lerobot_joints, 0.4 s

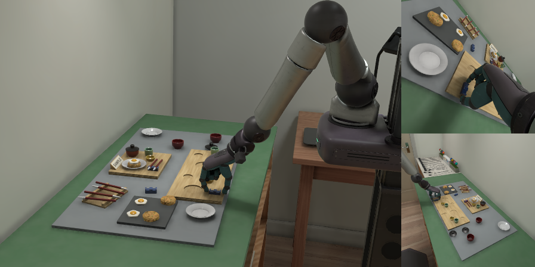R joints -66 53 -35 123 26 -12 21, 439 166 36, 0 -14 -99, 100 -3 0, 25, tips 14 19 125, 15 74 126, 6 45 65, -10 42 58, -22 41 53. Torso joints 774. Base. Camera 211 1467 689, 20 -92 -34, -98 -22 3
{"j1.pos": -65.7, "j2.pos": 52.8, "j3.pos": -34.6, "j4.pos": 122.9, "j5.pos": 25.7, "j6.pos": -12.0, "j7.pos": 20.9, "grip.pos": 26, "thumb_x.pos": 13.7, "thumb_y.pos": 19.0, "thumb_z.pos": 124.5, "index_x.pos": 15.0, "index_y.pos": 73.6, "index_z.pos": 125.8, "middle_x.pos": 6.2, "middle_y.pos": 44.9, "middle_z.pos": 65.0, "ring_x.pos": -10.4, "ring_y.pos": 41.9, "ring_z.pos": 57.7, "little_x.pos": -21.7, "little_y.pos": 41.1, "little_z.pos": 52.6, "t1.pos": 774.2, "forward.pos": 0.0, "left.pos": 0.0, "turn_left.pos": 0.0}

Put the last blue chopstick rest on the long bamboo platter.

{"j1.pos": -65.8, "j2.pos": 52.0, "j3.pos": -35.2, "j4.pos": 122.8, "j5.pos": 25.4, "j6.pos": -11.2, "j7.pos": 20.5, "grip.pos": 29, "thumb_x.pos": 14.2, "thumb_y.pos": 17.0, "thumb_z.pos": 124.6, "index_x.pos": 15.0, "index_y.pos": 77.1, "index_z.pos": 125.7, "middle_x.pos": 6.2, "middle_y.pos": 43.6, "middle_z.pos": 73.6, "ring_x.pos": -10.2, "ring_y.pos": 40.1, "ring_z.pos": 64.2, "little_x.pos": -21.9, "little_y.pos": 39.7, "little_z.pos": 57.6, "t1.pos": 774.3, "forward.pos": -0.1, "left.pos": 0.0, "turn_left.pos": 0.0}
